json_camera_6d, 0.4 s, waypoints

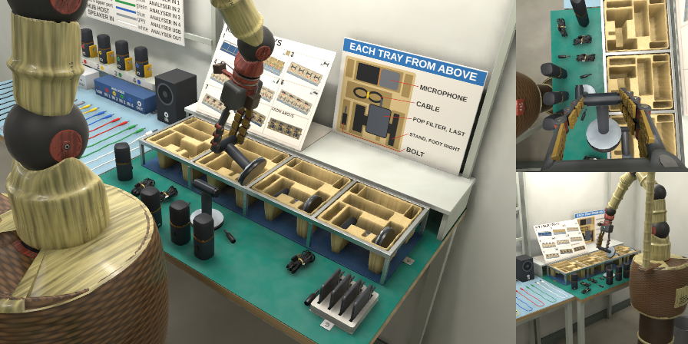R -79 -81 1292, -27 72 64, 61 -39 69, 71. Base. Camera 825, 4 -85 -52
{"arm": {"position": [-0.079, -0.081, 1.292], "rotation": [-0.747, -0.575, 0.334, 0.607, -0.385, 0.695], "gripper": 0.071}, "base": [0.000, 0.000, 0.000]}

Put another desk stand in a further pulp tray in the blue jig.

{"arm": {"position": [-0.098, -0.120, 1.385], "rotation": [-0.792, -0.272, 0.547, 0.610, -0.398, 0.685], "gripper": 0.062}, "base": [0.000, 0.000, 0.000]}
